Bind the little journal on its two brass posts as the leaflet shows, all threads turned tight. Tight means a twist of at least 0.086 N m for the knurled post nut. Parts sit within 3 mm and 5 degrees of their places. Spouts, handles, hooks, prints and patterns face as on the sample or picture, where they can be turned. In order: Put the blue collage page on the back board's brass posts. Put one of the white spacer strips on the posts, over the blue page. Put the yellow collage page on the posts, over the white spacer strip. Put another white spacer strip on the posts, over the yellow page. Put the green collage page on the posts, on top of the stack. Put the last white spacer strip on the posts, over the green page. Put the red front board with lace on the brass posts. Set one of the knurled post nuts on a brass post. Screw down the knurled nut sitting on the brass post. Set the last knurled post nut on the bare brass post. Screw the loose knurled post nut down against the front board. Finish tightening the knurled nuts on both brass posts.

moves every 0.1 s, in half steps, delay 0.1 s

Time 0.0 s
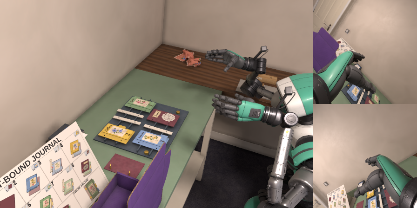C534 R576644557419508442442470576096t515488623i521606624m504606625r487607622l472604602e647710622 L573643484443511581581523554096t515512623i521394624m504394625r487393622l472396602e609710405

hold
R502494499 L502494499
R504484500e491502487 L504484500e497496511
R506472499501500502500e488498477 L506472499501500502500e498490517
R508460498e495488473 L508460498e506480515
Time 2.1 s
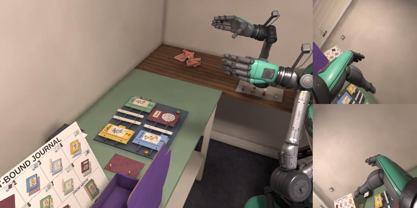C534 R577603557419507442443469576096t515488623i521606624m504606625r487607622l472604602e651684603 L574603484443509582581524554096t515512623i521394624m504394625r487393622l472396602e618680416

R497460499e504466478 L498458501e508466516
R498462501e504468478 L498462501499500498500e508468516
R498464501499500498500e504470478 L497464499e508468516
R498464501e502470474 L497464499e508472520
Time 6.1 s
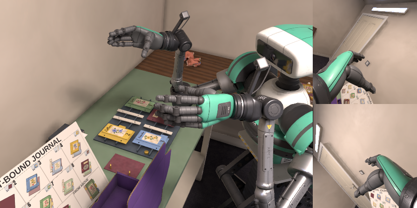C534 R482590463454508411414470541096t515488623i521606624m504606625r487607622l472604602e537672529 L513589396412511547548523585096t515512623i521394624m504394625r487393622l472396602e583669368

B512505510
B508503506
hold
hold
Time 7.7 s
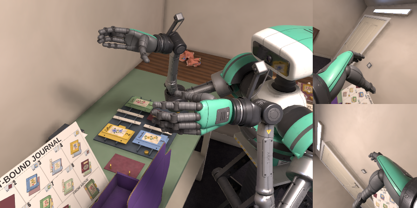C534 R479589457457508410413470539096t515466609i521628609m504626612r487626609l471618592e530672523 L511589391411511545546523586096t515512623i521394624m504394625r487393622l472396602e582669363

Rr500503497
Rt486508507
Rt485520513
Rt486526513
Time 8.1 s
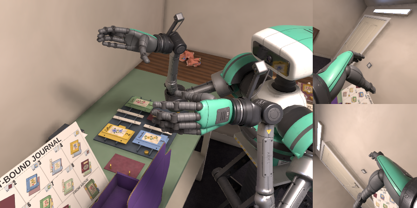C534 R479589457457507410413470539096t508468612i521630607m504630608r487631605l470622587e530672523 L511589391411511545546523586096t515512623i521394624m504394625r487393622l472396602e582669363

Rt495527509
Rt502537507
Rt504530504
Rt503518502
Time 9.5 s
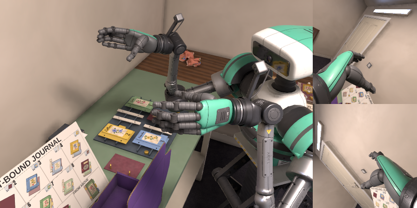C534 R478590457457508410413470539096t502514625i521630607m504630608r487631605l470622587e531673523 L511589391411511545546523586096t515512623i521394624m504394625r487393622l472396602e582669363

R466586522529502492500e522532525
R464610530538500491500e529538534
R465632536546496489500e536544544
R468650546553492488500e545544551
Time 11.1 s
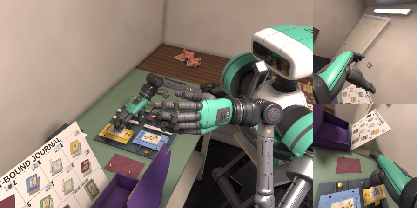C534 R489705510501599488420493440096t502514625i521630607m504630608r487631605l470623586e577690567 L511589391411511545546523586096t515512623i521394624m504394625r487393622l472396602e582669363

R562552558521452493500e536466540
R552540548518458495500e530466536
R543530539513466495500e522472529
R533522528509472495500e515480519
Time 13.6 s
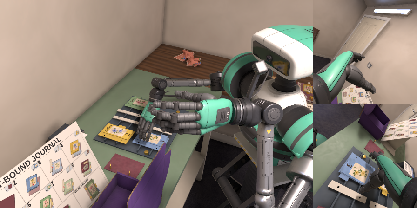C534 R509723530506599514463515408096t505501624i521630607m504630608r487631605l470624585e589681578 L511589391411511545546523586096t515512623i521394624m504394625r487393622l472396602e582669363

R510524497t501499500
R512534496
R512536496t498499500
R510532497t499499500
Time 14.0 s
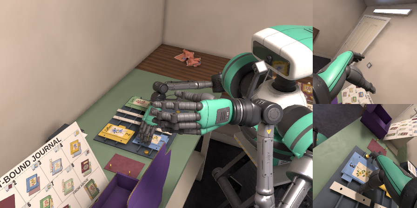C534 R511729529506599514463515408096t509500625i521630607m504630608r487631605l470624585e591682578 L511589391411511545546523586096t515512623i521394624m504394625r487393622l472396602e582669363

R506526499t499499500
R500520500t497500500
R500518500t496500500
R500516500t495500499
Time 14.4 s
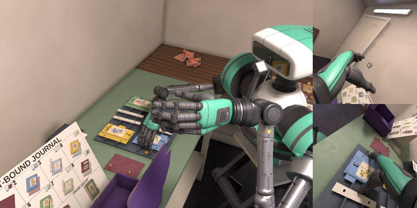C534 R512734529506599514463515408096t507499625i521630607m504630608r487631605l470624585e592683577 L511589391411511545546523586096t515512623i521394624m504394625r487393622l472396602e582669363

R500512500t494501499
R500512500500500500500t498502500
hold
hold
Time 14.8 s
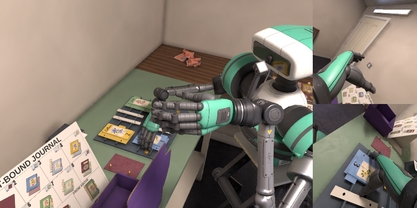C534 R512736529506599515463516409096t501493622i521630607m504630608r487631605l470624585e592684576 L511589391411511545546523586096t515512623i521394624m504394625r487393622l472396602e582669363

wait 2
R502504504t500503501
R501504506496500500500
R501502506
R500502504495500498500
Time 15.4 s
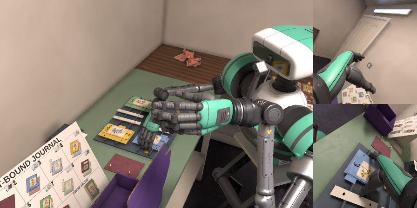C534 R512736529506599515463516409096t501493623i521630607m504630608r487631605l470624585e592684576 L511589391411511545546523586096t515512623i521394624m504394625r487393622l472396602e582669363

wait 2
Rt501502501
hold
Rt497500499
hold
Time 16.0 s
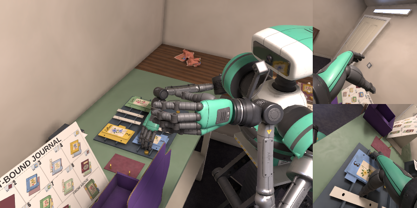C534 R512736530506599514463515408096t501493622i521630607m504630608r487631605l470624585e592684576 L511589391411511545546523586096t515512623i521394624m504394625r487393622l472396602e582669363

hold
Rt499500500
Rt501500501
Rt502500501
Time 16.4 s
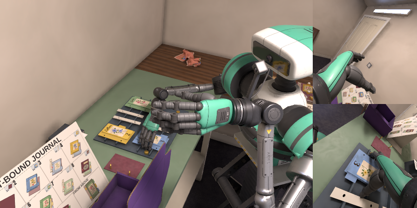C534 R512736530506599514463515408096t498492621i521630607m504630608r487631605l470624585e592684576 L511589391411511545546523586096t515512623i521394624m504394625r487393622l472396602e582669363

Rt502500500
Rt501500500
Rt499500500
Rt499500500
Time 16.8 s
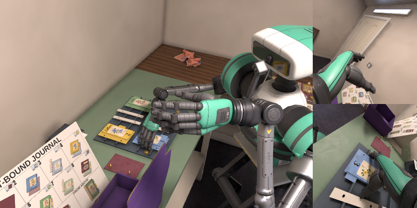C534 R512736530506599514463515408096t499490621i521630607m504630608r487631605l470624585e592684576 L511589391411511545546523586096t515512623i521394624m504394625r487393622l472396602e582669363

Rt501500500
Rt501500500
hold
Rt501498500
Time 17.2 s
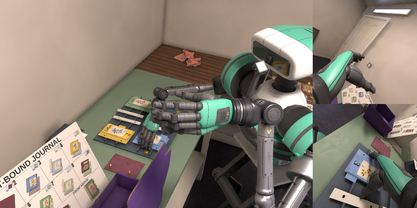C534 R512736530506599513463515408096t499490621i521630607m504630608r487631605l470624585e593684576 L511589391411511545546523586096t515512623i521394624m504394625r487393622l472396602e582669363

Rt503501501
hold
Rt502502501
hold
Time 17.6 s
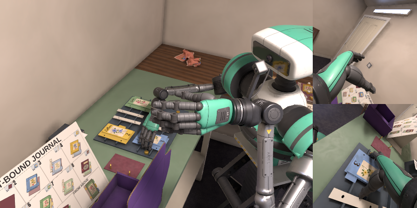C534 R512736530506599513463515408096t502489621i521630607m504630608r487631605l470624585e593684576 L511589391411511545546523586096t515512623i521394624m504394625r487393622l472396602e582669363

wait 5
R500494500501500502500
R500488500
R501484497
R501486497
hold
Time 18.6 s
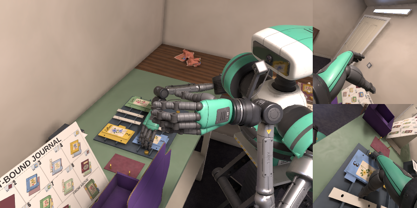C534 R512734530506599514463515408096t502490622i521630607m504630608r487631605l470624585e593683577 L511589391411511545546523586096t515512623i521394624m504394625r487393622l472396602e582669363

R500496500
hold
hold
Rt497505500
Rt498508501
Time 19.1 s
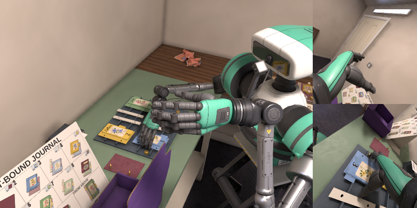C534 R512733529506599514463515408096t502491622i521630607m504630608r487631605l470624585e593683577 L511589391411511545546523586096t515512623i521394624m504394625r487393622l472396602e582669363

Rt500513502
Rt501508502
Rt503504502
Rt503500501
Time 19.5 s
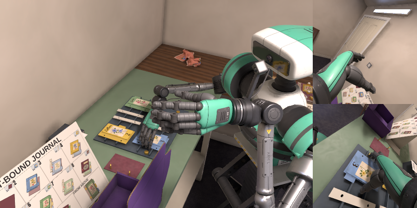C534 R512733529506599514463515408096t501502624i521630607m504630608r487631605l470624585e593683577 L511589391411511545546523586096t515512623i521394624m504394625r487393622l472396602e582669363

Rt500501500
Rt498502500
hold
hold
R500502500503500501500t505498501
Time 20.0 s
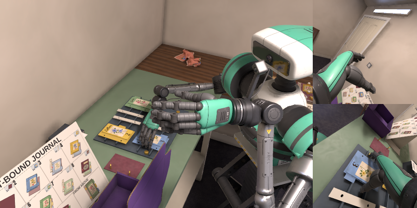C534 R512733529506599514463515408096t500504624i521630607m504630608r487631605l470624585e593683577 L511589391411511545546523586096t515512623i521394624m504394625r487393622l472396602e582669363

R500508500t505498501
R500512500t502499500
R499516498t496500499
R499514498
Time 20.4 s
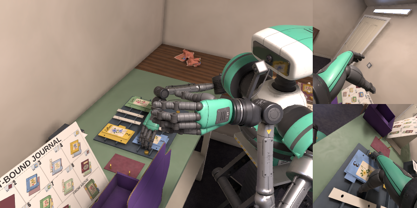C534 R512735529505599515463516408096t504502625i521630607m504630608r487631605l470624585e593683577 L511589391411511545546523586096t515512623i521394624m504394625r487393622l472396602e582669363

R500510500t500499500
hold
hold
Rt498499500
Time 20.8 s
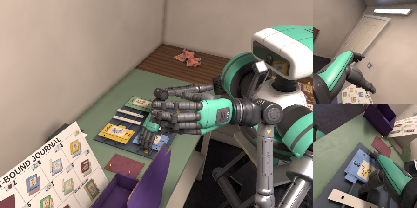C534 R512737529505599515463516408096t503502625i521630607m504630608r487631605l470624585e593684576 L511589391411511545546523586096t515512623i521394624m504394625r487393622l472396602e582669363

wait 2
Rt499499500
Rt500503501
Rt501508501
Rt500508501
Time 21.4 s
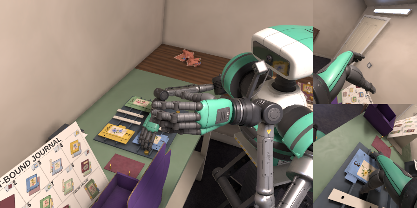C534 R512737529505599515463516408096t501501624i521630607m504630608r487631605l470624585e593684576 L511589391411511545546523586096t515512623i521394624m504394625r487393622l472396602e582669363

Rt500508501
Rt504508502
Rt504508501
Rt501508501
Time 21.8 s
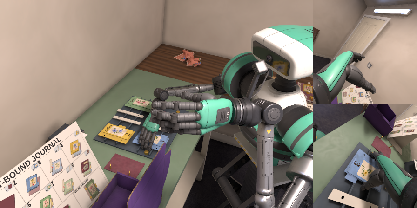C534 R512737529505599515463516408096t502511626i521630607m504630608r487631605l470624585e593684576 L511589391411511545546523586096t515512623i521394624m504394625r487393622l472396602e582669363

Rt499509500
Rt501508500
Rt501508500i500499500
Ri500498501
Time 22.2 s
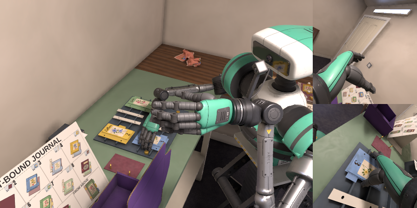C534 R512737529505599515463516408096t503518627i521631607m504630608r487631604l470624585e593684576 L511589391411511545546523586096t515512623i521394624m504394625r487393622l472396602e582669363

Rt499505500
Ri500497502
R500498500
R500490500
R499480498
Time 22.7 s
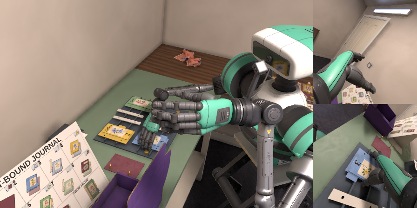C534 R512737529505599515463516408096t503520627i521631606m504631608r487631604l470624585e593684576 L511589391411511545546523586096t515512623i521394624m504394625r487393622l472396602e582669363

R491470491
R481464481500502500500
R463470463503504501500
R444480448503504501500
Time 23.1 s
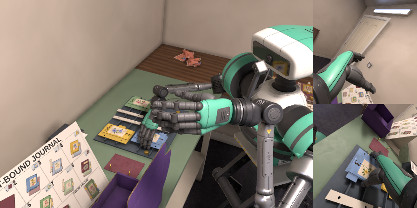C534 R510731528505599515463516409096t502520627i521631606m504631608r487631604l470624585e590683577 L511589391411511545546523586096t515512623i521394624m504394625r487393622l472396602e582669363

R435490439501504502500
R436498441501504502500
R454504454501504502500
R472504472
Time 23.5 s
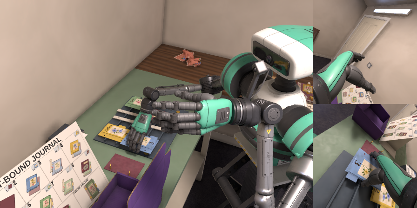C534 R498729516505598517460518410096t502520627i521631606m504631608r487631604l470624585e574684572 L511589391411511544546523586096t515512623i521394624m504394625r487393622l472396602e582669363

R489502488
R496500497
hold
R500500500501500502500
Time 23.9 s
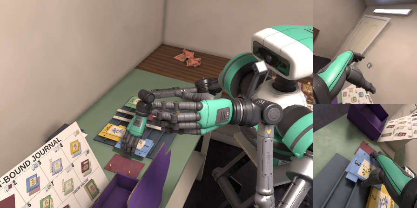C534 R494729512505598517459518410096t502520627i521631606m504631608r487631604l470624585e570686569 L511589391411511545546523586096t515512623i521394624m504394625r487393622l472396602e582669363

hold
hold
R489500497
R477498494
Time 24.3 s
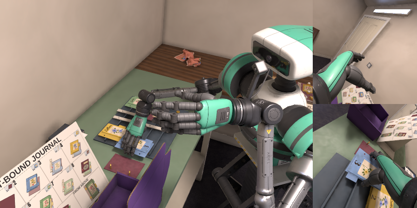C534 R494730512504598518459518411096t502520627i521631606m504631608r487631604l470624585e570686569 L511589391411511545546523586096t515512623i521394624m504394625r487393622l472396602e582669363

R457498491
R442498487
R434498485
R435496484
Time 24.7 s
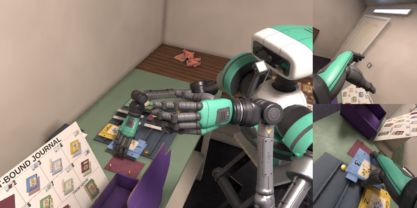C534 R484730510505598518459518410096t502520627i521631606m504631608r487631604l470624585e564687564 L511589391411511544546523586096t515512623i521394624m504394625r487393622l472396602e582669363

R449496488
R467498492498498501500
R485498497
hold
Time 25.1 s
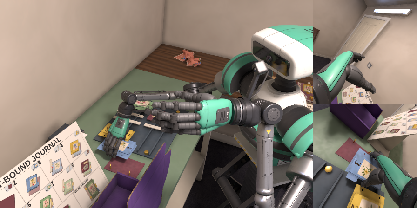C534 R475729508505598517460518410096t502520627i521631606m504631608r487631604l470624585e555686557 L511589391411511544546523586096t515512623i521394624m504394625r487393622l472396602e582669363

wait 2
R500500500
hold
R506500490
R513500477
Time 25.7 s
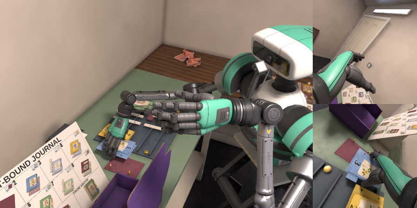C534 R474729508504598517460517410096t502520627i521631606m504631608r487631604l470624585e555686556 L511589391411511545546523586096t515512623i521394624m504394625r487393622l472396602e582669363

R523502461502502499500
R531502448
R537502440
R534502444
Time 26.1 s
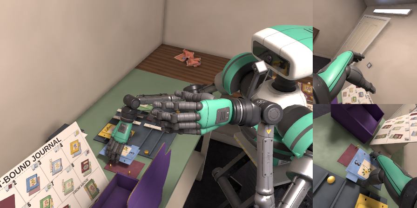C534 R479730501505598518459518411096t502520627i521631606m504631608r487631604l470624585e556688555 L511589391411511545546523586096t515512623i521394624m504394625r487393622l472396602e582669363

R527504457
R518508470
R509510486
R503512494
